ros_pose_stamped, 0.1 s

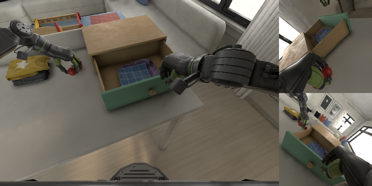R 406 -93 1035, 21 11 -97, 86 46 24, 8, tips 15 35 124, 21 58 125, 4 59 125, -13 59 122, -28 61 109. L 558 330 925, 0 0 -100, -21 98 0, 33, tips 15 -22 124, 21 -71 126, 3 -71 125, -13 -64 122, -27 -67 109. Base. Head 0 54. Camera 96 1 1377, 59 0 -81, 0 -100 0
right_pose: {position: {x: 0.4060, y: -0.0927, z: 1.0347}, orientation: {x: 0.511, y: 0.851, z: 0.102, w: 0.062}}
right_gripper: {position: 0.0085}
right_thumb: {thumb_x: 0.0152, thumb_y: 0.0349, thumb_z: 0.1242}
right_index: {index_x: 0.0210, index_y: 0.0581, index_z: 0.1252}
right_middle: {middle_x: 0.0037, middle_y: 0.0587, middle_z: 0.1253}
right_ring: {ring_x: -0.0126, ring_y: 0.0588, ring_z: 0.1218}
right_little: {little_x: -0.0278, little_y: 0.0607, little_z: 0.1093}
left_pose: {position: {x: 0.5577, y: 0.3302, z: 0.9247}, orientation: {x: -0.106, y: 0.994, z: 0.002, w: 0.000}}
left_gripper: {position: 0.0332}
left_thumb: {thumb_x: 0.0153, thumb_y: -0.0224, thumb_z: 0.1243}
left_index: {index_x: 0.0215, index_y: -0.0706, index_z: 0.1256}
left_middle: {middle_x: 0.0035, middle_y: -0.0705, middle_z: 0.1252}
left_ring: {ring_x: -0.0126, ring_y: -0.0644, ring_z: 0.1216}
left_little: {little_x: -0.0272, little_y: -0.0666, little_z: 0.1093}
base: {forward: 0.0000, left: 0.0000, turn_left: 0.000}
head: {pan: 0.000, tilt: 0.942}

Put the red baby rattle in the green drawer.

right_pose: {position: {x: 0.4059, y: -0.0927, z: 1.0346}, orientation: {x: 0.511, y: 0.851, z: 0.103, w: 0.062}}
right_gripper: {position: 0.0084}
right_thumb: {thumb_x: 0.0155, thumb_y: 0.0355, thumb_z: 0.1248}
right_index: {index_x: 0.0212, index_y: 0.0582, index_z: 0.1247}
right_ring: {ring_x: -0.0126, ring_y: 0.0584, ring_z: 0.1218}
left_pose: {position: {x: 0.5574, y: 0.3299, z: 0.9332}, orientation: {x: -0.106, y: 0.994, z: 0.003, w: 0.000}}
left_gripper: {position: 0.0185}
left_thumb: {thumb_x: 0.0162, thumb_y: -0.0360, thumb_z: 0.1215}
left_index: {index_x: 0.0208, index_y: -0.0618, index_z: 0.1238}
left_middle: {middle_x: 0.0038, middle_y: -0.0667, middle_z: 0.1241}
left_ring: {ring_x: -0.0126, ring_y: -0.0645, ring_z: 0.1217}
left_little: {little_x: -0.0273, little_y: -0.0673, little_z: 0.1093}
